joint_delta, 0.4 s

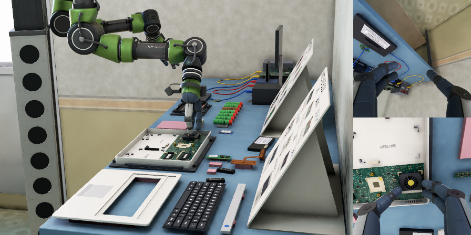R joints 15 -8 95 -39 -93 -81, 371 -373 46, 1 0 -100, 41 91 1, 41, tips 0 -30 145, 12 28 147, -12 28 147. L joints 1 -20 115 -46 -83 -56, 420 329 137, 52 17 -84, -37 93 -4, 59, tips 0 39 146, 12 -37 147, -12 -37 147. Torso joints 778. Base. Camera 54 -1939 503, 16 95 -26, 98 -18 -3

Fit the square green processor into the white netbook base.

R349422616463589535493t500503500i500497500m500496500 L500500499500501501501t500501500i500500500m500500500 B500500500
